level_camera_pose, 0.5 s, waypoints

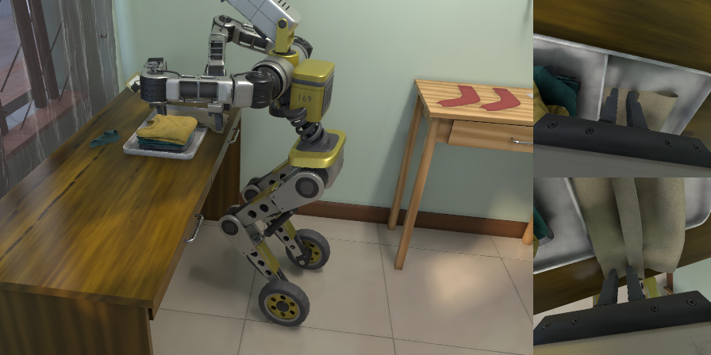R -140 711 1543, 3 98 20, 12 -20 97, 15. L -351 712 1572, 2 99 10, 13 -10 99, 15. Base. Camera 1484, 2 51 86, 100 -5 0
R465678636503598520512480597015 L412678643502599510513490599015 B500500500

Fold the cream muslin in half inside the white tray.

R465676634502599510513490599015 L412676642501600504513496599015
